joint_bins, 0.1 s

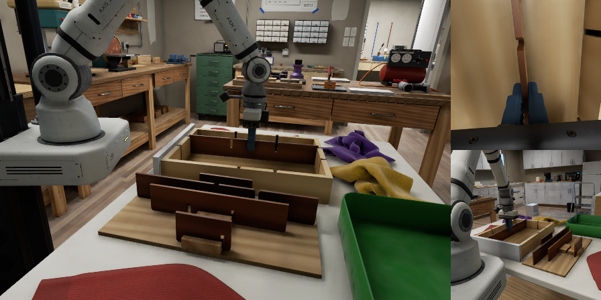R joints -3 35 111 1 35 -162, 560 38 54, 0 0 -100, 26 97 0, 6. Torso joints 480. Camera 411 -771 345, 8 93 -35, 100 -8 3

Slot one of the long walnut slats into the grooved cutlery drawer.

128 129 128 128 127 128 1 128
